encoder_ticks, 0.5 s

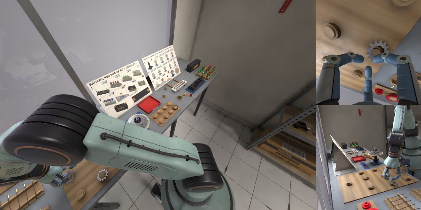R joints -41 42 85 -21 48 -24, 453 345 39, 14 -12 -98, 21 97 -9, 24, tips 0 -20 133, 17 10 133, -17 10 133. Torso joints 280. Base. Camera 22 149 673, 42 -52 -74, -77 -63 0
1585,2524,3018,1807,2591,1780,24,0,-20,133,17,10,133,-17,10,133,280,0,0,2048

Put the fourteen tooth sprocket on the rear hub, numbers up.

1586,2535,3020,1802,2576,1787,24,0,-20,133,17,10,133,-17,10,133,280,0,0,2048
